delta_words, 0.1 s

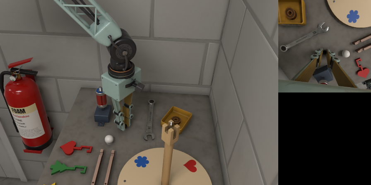R -59 730 734, 0 100 0, -64 0 -77, 18. Base. Camera 756, 0 62 78, 100 0 0

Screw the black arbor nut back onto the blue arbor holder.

R up 17 close 8 B500500500
